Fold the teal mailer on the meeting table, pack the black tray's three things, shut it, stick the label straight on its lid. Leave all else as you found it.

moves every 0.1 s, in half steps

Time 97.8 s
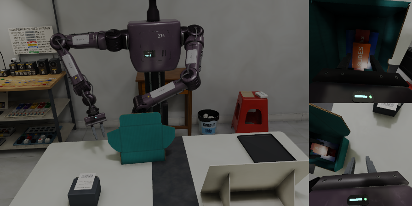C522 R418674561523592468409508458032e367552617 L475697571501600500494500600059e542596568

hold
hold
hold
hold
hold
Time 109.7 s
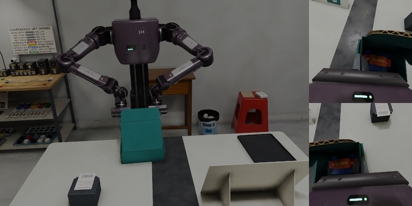C522 R448671573505577437400503496002e371579612 L500672578508577437401496483002e569580622

R497546518488492499500 L501542518488506495500e462484464
R498528508494496500500 L501528510496504498500
R498506506500498500500
hold
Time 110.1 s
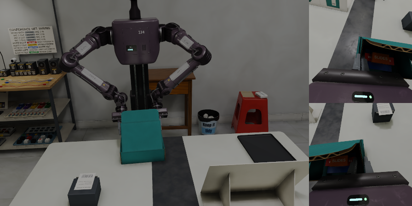C522 R447677574507573432400502492020e376577608 L500676580507572431401497486002e563577616

hold
hold
hold
R500500508
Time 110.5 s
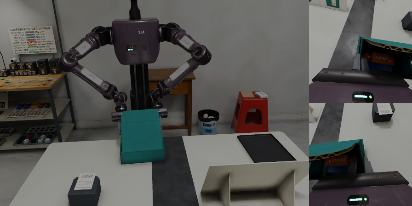C522 R447677575507573432400502492020e375577608 L500676580507572431401497486002e563577616

R497502520
R496506536
R493510546500500498520
R478504533506500492500
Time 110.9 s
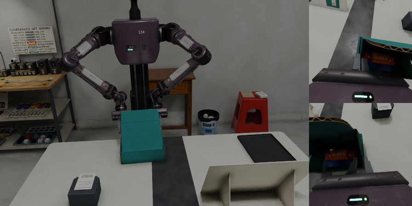C522 R446678583508574433400504492020e377576607 L500676580507572431401497486002e563577616

R463492512515502483500e432480538
R454486499530502466500e389474577
R454482499543502451500e377468605
R460470498547504445500e404466600
